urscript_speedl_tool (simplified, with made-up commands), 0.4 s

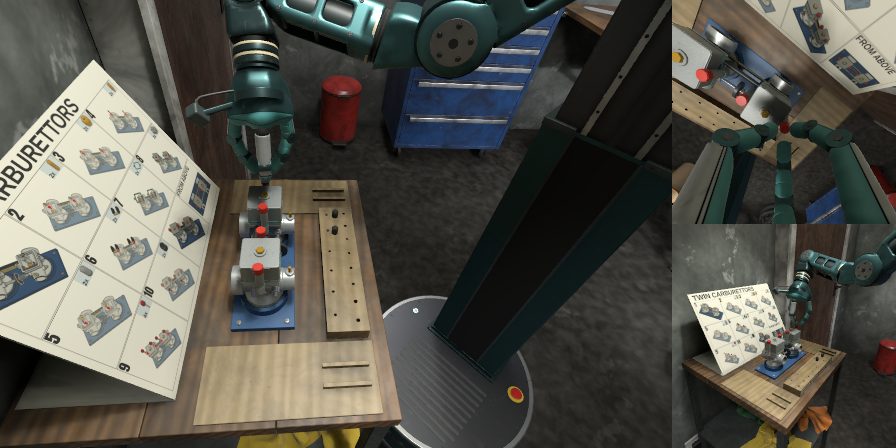R -88 366 473, 0 100 -1, -19 1 98, 17, tips 0 -17 152, 15 9 152, -14 8 153. Base. Camera 520, 5 72 69, 100 -8 0

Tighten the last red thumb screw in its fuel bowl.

speedl(in_tool([0.000, 0.002, 0.000, 0.00, 0.00, 0.00]), a=5)
rq_move(251)
set_thumb([0.000, 0.013, 0.000])
set_index([-0.015, -0.009, 0.000])
set_middle([0.012, -0.006, 0.001])
set_base([0.000, 0.000, 0.000])
